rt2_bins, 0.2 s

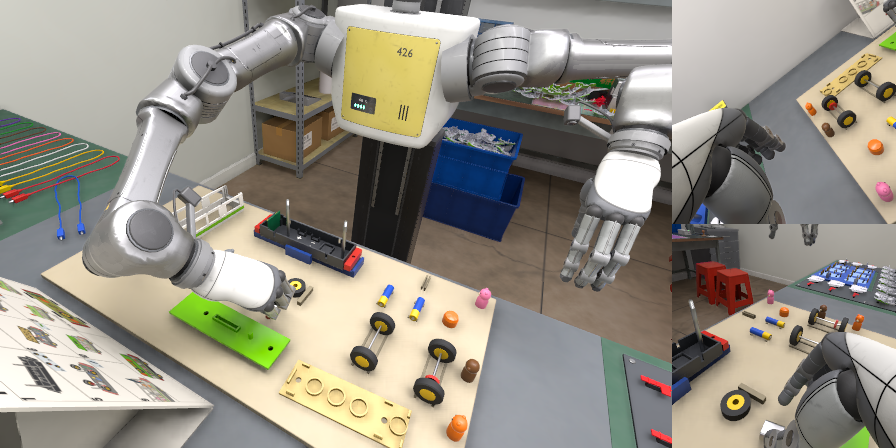R 628 35 63, -47 -10 -88, -21 98 0, 15, tips 15 28 134, 16 73 135, 7 47 80, -11 43 71. L 413 437 184, 0 0 -100, -100 1 0, 104, tips 9 10 133, 25 -112 135, 6 -113 135, -11 -113 131. Base. Camera 943 293 505, -73 -35 -59, -47 88 6

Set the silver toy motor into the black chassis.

0 129 128 124 129 128 129 217 128 128 128 128 128 128 128 128 128 128 128 128 128 128 128 128 128 128 0 128 128 128 128 128 128 128 128 128 128 128 128 128 128 128
